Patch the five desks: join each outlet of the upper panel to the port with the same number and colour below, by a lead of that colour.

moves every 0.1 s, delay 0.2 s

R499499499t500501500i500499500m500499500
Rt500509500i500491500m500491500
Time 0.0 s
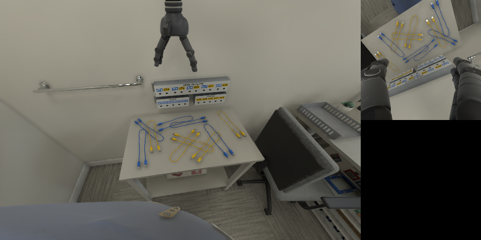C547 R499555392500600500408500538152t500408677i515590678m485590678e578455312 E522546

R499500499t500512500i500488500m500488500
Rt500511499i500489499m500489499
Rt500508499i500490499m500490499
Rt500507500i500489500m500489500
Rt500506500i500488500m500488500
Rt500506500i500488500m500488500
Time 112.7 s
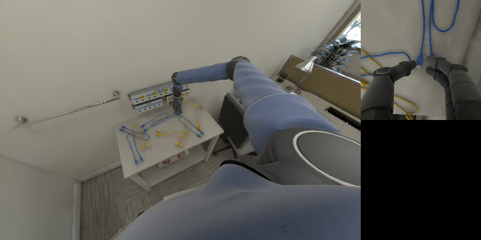C552 R499717451500600500455500589019t500479676i515521678m485522677e578580396 E473551

R499512498t500503499i500497499m500498499
R500510498t500506498i500499500m500496499
Rm500497500
Rt500503499i500501501m500498500
Rt500503500i500498500m500498500
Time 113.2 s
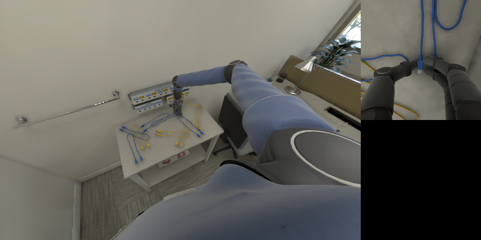C552 R499722451500600500455500589012t500482675i515516676m485518676e577583396 E473551

hold
Rt500502500m500499500
Rt500501500i500500501
Ri500498499
Rt500504499i500496498m500497499
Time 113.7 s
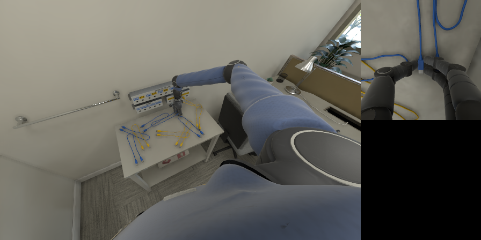C552 R499722451500600500455500589012t500482675i515516677m485518677e576583396 E473551

Rt500505499i500495498
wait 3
R499500499
R499499499
R499498499
hold
hold
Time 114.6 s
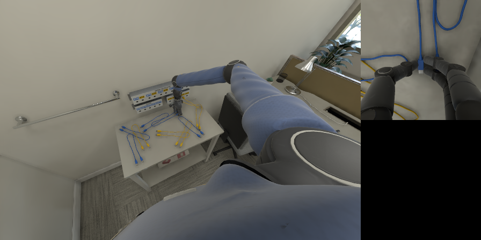C552 R499722451500600499455501589011t500482675i515515676m485517676e576583396 E473551

hold
Rt500502499i500497499m500498500
Rt500500499i500499500m500499500
Rt500498500i500502500m500502500
R500499498t500498500i500503500m500503500
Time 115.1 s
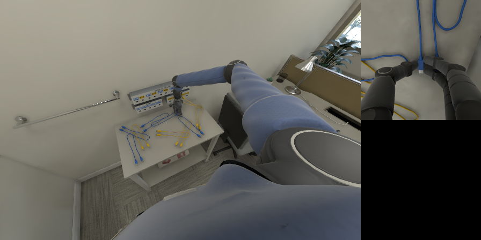C552 R498722451500600500455500589011t500482675i515515676m485518677e577583395 E473551

Ri500502500
Rm500501500
Rm500499500
Rt500498501
R500495499e497497501
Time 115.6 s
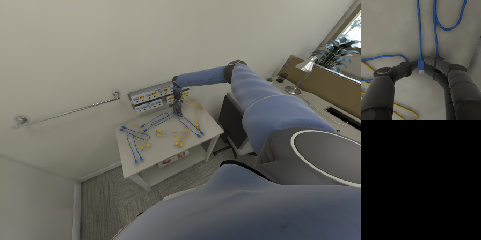C552 R499722451500600500455500589015t500481675i515517676m485520677e577583395 E473551

R500489499
R499483499501500499500t500498500i500502500m500501500
R500480498502500496500t500498500i500503501m500502501
R499478498502500495500t500498500i500504501
R498479498502500494500t500498501m500502501
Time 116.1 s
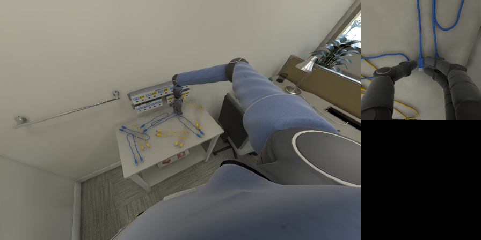C552 R499717451501600501455500589018t500479676i515518676m485520677e578579396 E473551

R499485499502500495500i500502501
R499492499502500497500i500502501
Rm500501500
hold
R500498499
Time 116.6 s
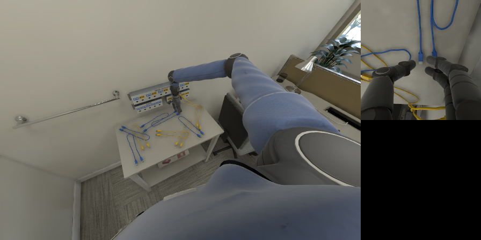C552 R499710451508600505455500589023t500476677i515522678m485521678e576575397 E473551

R499501499499498501500t500502500i500499500m500499500
R499507499498494503500t500505498i500497499m500497499
R501513500497491504500t500502500i500499500m500499500
R502515500497489505500t500504498i500497499m500497499e502508498
R501514500498491505500t500500501i500499500m500500501e500507499
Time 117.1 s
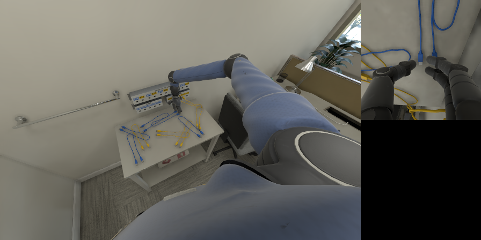C552 R499713451506600503450500587019t500479676i515521678m485521677e576577397 E473551

R500512499499495503500t500499501i500500501
R499511499i500501501
R499511499
R500508499500500500500t500499500
R500503498
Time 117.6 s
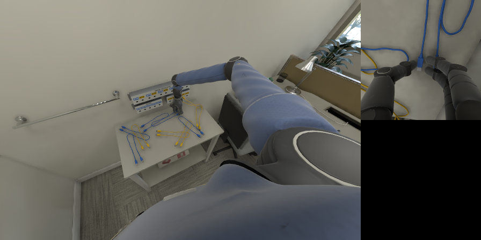C552 R499721451500600500441500581019t500479677i515521678m485521678e575580396 E473551

hold
hold
R500498498t500498500i500502500m500502500
R500493498
R499492498m500502500
